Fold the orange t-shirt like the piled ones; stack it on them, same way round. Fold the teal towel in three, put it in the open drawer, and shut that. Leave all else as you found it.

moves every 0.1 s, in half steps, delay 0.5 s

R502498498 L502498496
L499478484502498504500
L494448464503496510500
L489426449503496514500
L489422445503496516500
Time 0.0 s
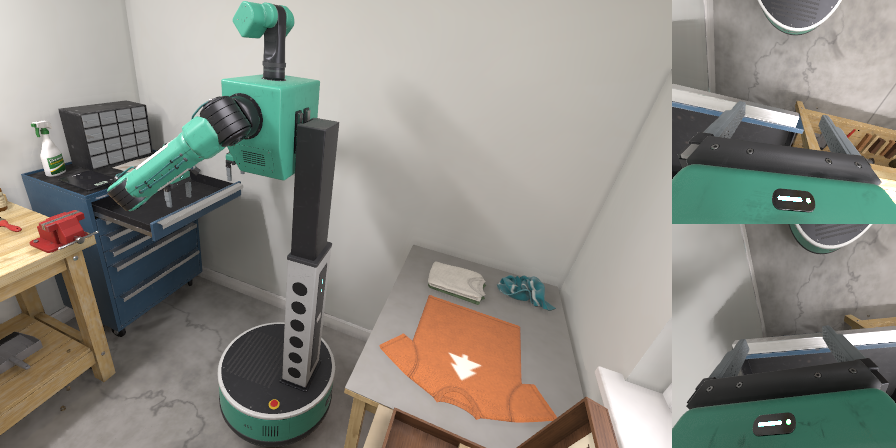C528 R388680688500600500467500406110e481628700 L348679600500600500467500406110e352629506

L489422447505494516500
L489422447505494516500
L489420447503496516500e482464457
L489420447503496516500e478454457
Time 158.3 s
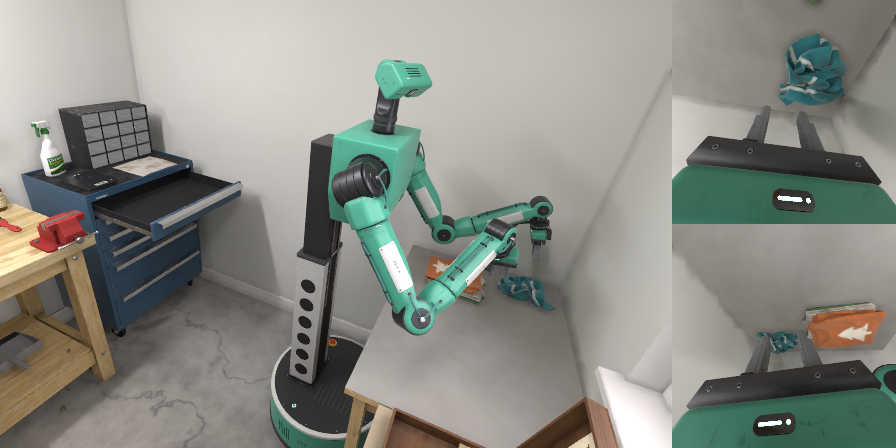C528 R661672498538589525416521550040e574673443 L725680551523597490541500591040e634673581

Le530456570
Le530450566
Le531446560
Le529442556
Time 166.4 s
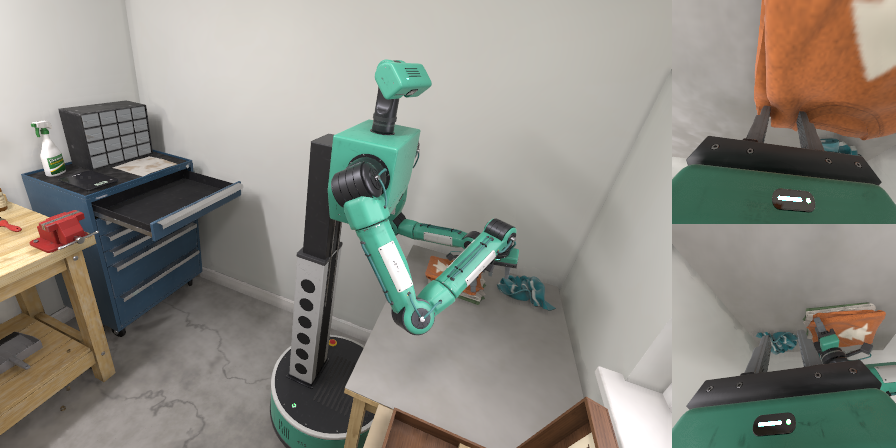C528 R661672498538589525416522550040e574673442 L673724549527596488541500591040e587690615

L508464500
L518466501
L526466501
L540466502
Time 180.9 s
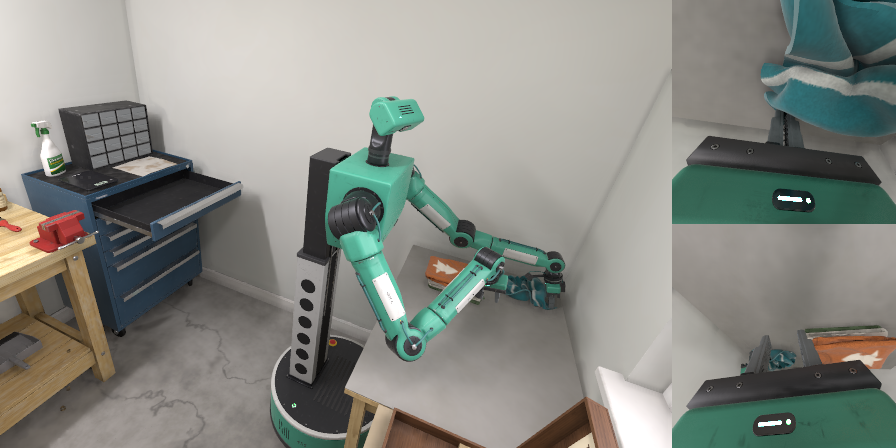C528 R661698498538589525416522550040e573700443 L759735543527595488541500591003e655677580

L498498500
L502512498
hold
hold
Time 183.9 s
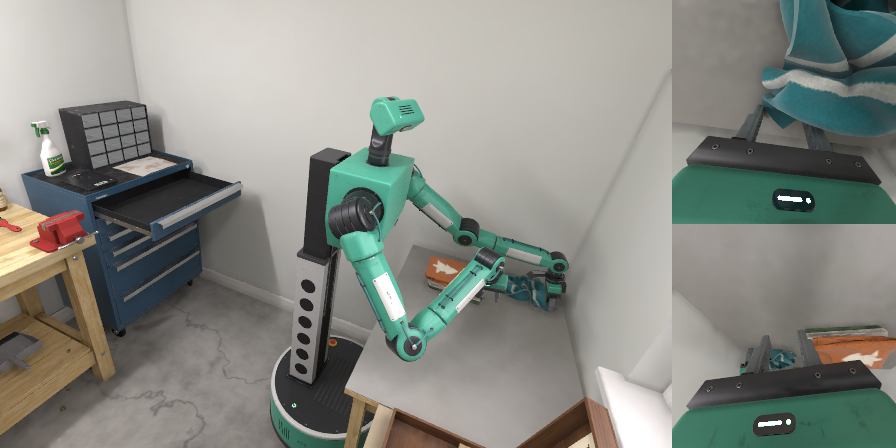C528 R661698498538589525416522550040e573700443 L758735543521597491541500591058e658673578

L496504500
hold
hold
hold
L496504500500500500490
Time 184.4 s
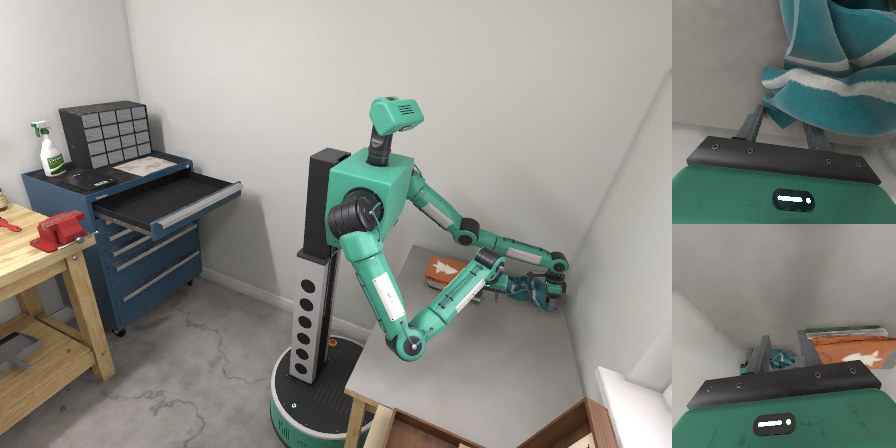C528 R661698498538589525416522550040e573700443 L758736543521597491541500591058e658673577

L496506500500500500490
L496506500500500500490
L496506500500500502490
L496506500500500502490
L494506500500500500490
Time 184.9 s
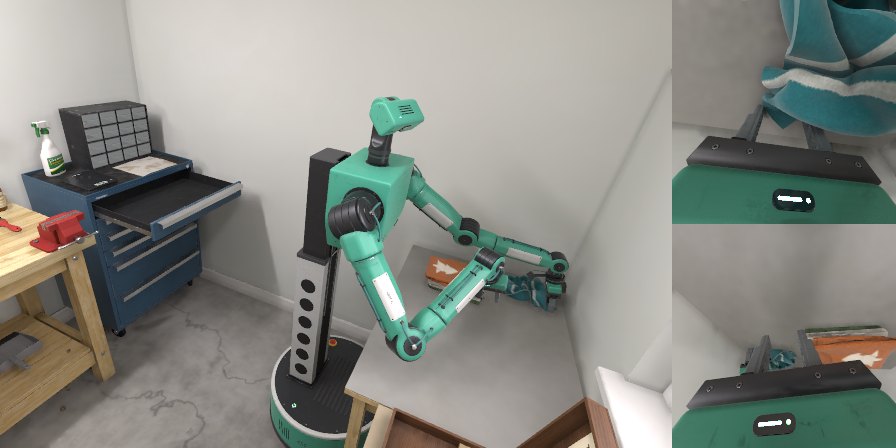C528 R661698498538589525416522550040e573700443 L758736543521597491541500591058e658673577

L494506500500500500490
L494506502500500500490
L494506500500500500490
L494506500500500500490
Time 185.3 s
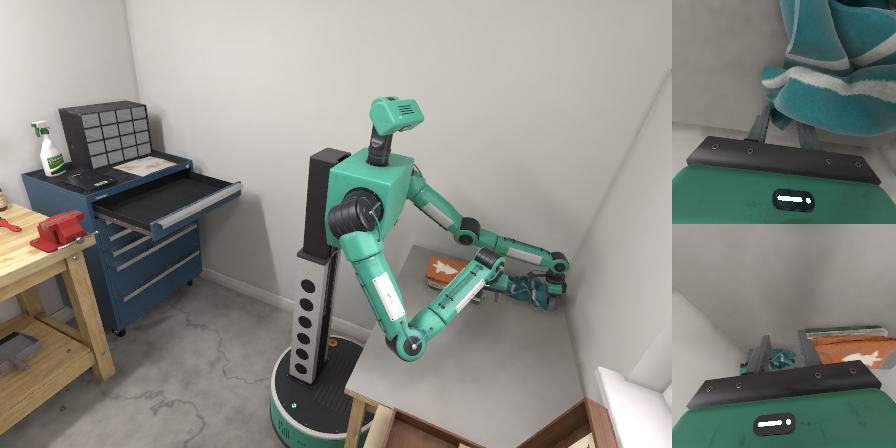C528 R661698498538589525416522550040e573700443 L758736543520598491541500591038e658672577

L494506500500500502490
L496506502500500502495
L496506502500500500495
hold
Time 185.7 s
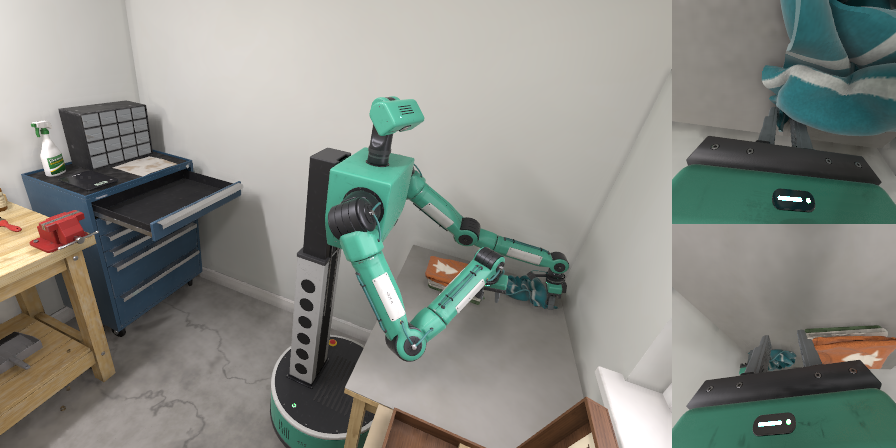C528 R661698498538589525416522550040e573700443 L758736543521597491541499591019e658673577

hold
L494508500
hold
hold
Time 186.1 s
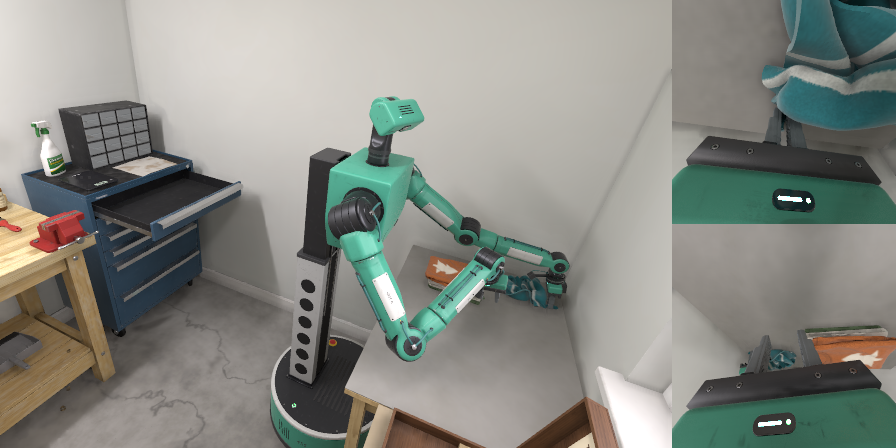C528 R661698498538589525416522550040e573700443 L758736543520598491541500591008e658672577

hold
L494506502
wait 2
L492500500
L490490499498500500500
L486480501498500498500
L486472501498502496500
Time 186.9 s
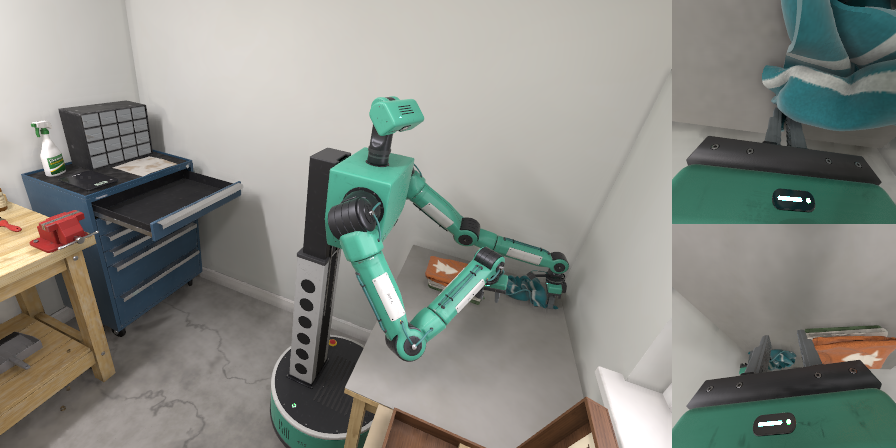C528 R661698498538589525416522550040e573700443 L758736543521597491540499591008e658673577

L486468499498502496500
L486468499496500496500
L488474497
L490480499498500498500
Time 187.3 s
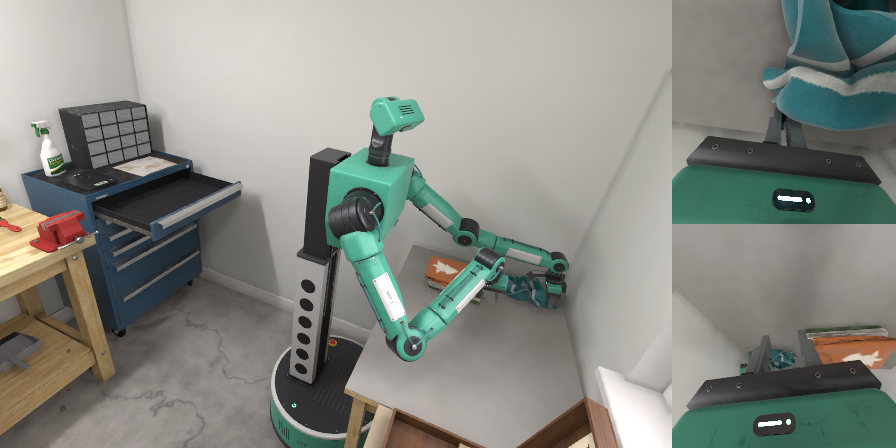C528 R661699498538589525416521550040e573700443 L757735543521597491541500591008e657674578

hold
L496494500
hold
hold
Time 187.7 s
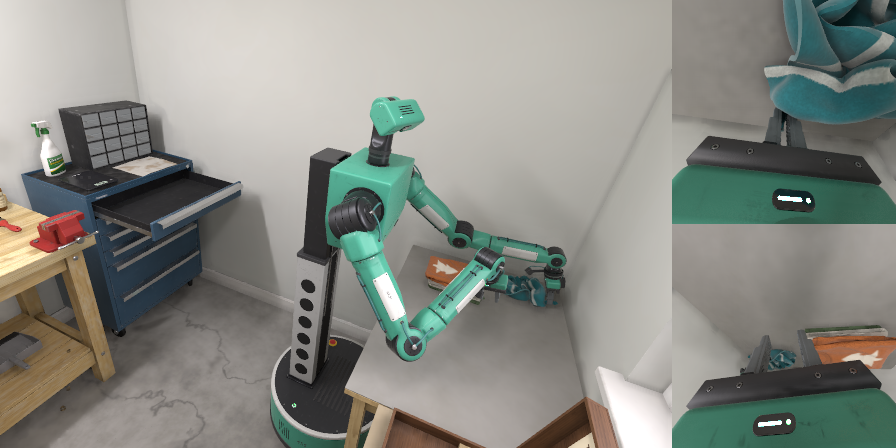C528 R661698498538589525416522550040e573700443 L755729543524597489541500591008e654680582

R498496500 L498494500
R498488500e502490500 L498486500e504484496
R498476500e500478500 L498476500e504472496
R496466500e500466500 L496466500e504462494
R496458500e502460500 L496456500e504456494
R496450498e506454498 L496448500e504452496
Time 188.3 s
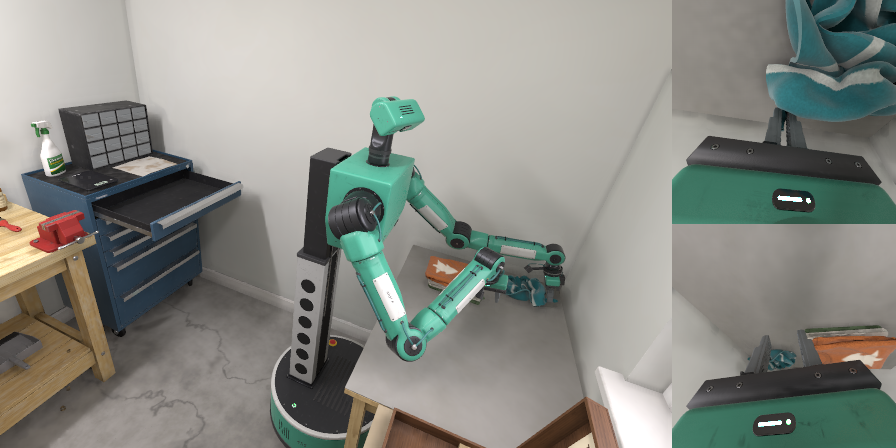C528 R661698498538589525416521550040e573700443 L754727543525596488541500591008e653681583

R498446498e506454498 L498446500e504450496
R498452500e504456500 L498452500e504452496
R498458500e502458500 L496456500e504454494
R498458500e502458500 L496456500e504454494
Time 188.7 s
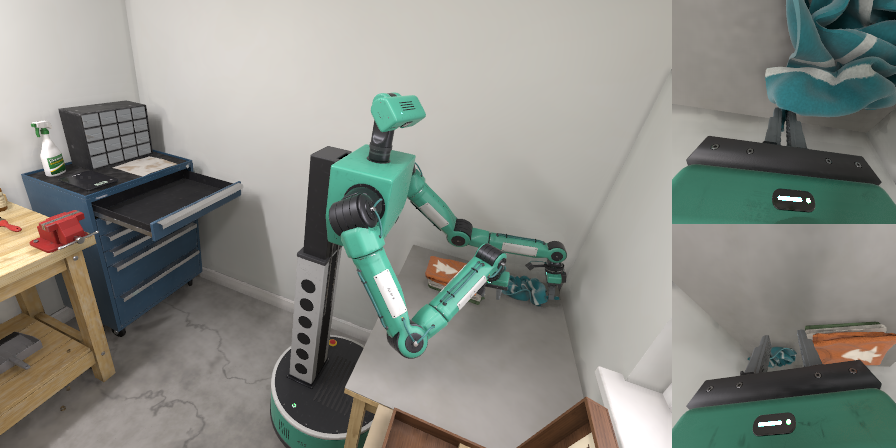C528 R661695498538589525416522550040e574696443 L754723543525596488541500591008e653677583

R498456500e502456500 L498454498e504452494
R496458500e500458500 L498456500e504452494
R496458500e500458500 L496456500e504452496
R498456500e502456500 L496454500e504452496
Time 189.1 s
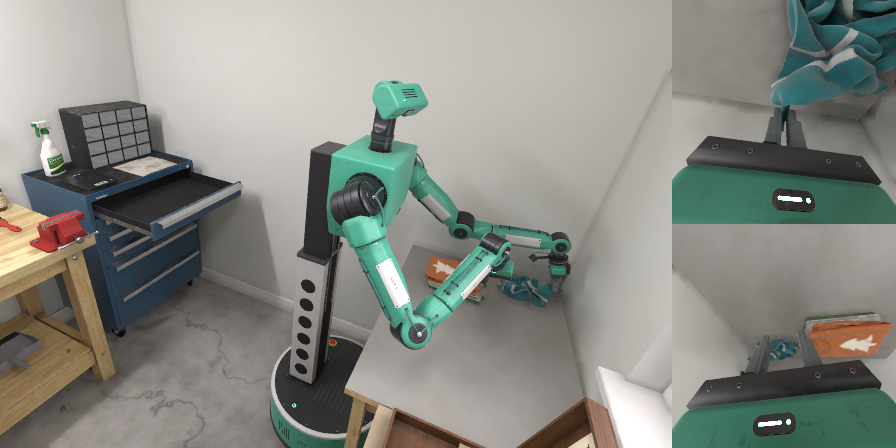C528 R661684498538589525416522550040e574686443 L754712543525596488541500591008e653668583

R498454500e502456500 L496454500e504452496
R498456500e502456500 L496454500e504452494
R496456498e500456500 L496456500e504450494
R496454498e502456498 L498454500e504450494
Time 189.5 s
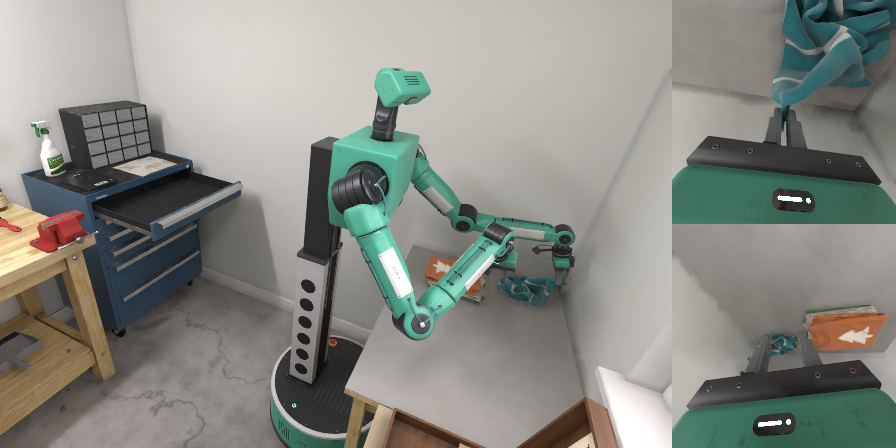C528 R661675498538589525416522550040e574677443 L754703543525596488541500591008e653659583

R496456500e502456498 L498454500e504452494
R498460500e502458500 L496456500e504452494
R498458500e500458500 L496456498e504452494
R498456500e502458500 L496456500e504450494
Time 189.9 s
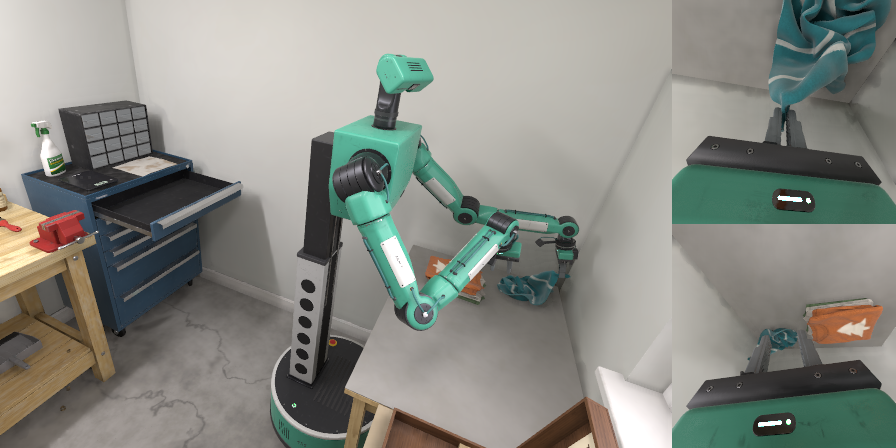C528 R661665498538589525416522550040e574668443 L754694543525596488541500591008e653650583

R496460500e500458500 L496458500e504452494
R496468498e496460500 L496466500e504452494
R496478498e496470500 L496476500e504462494
R496488500
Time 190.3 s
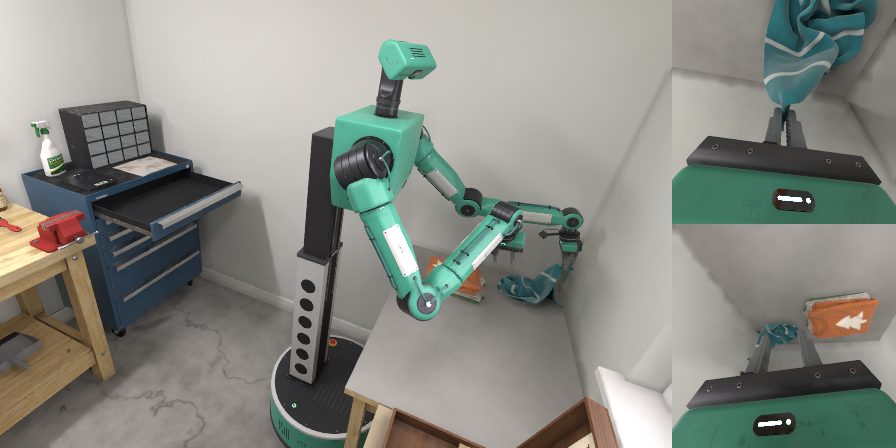C528 R661657498538589525416522550040e574659443 L754685543525596488541500591008e653641583

hold
L498496498
hold
R498496498
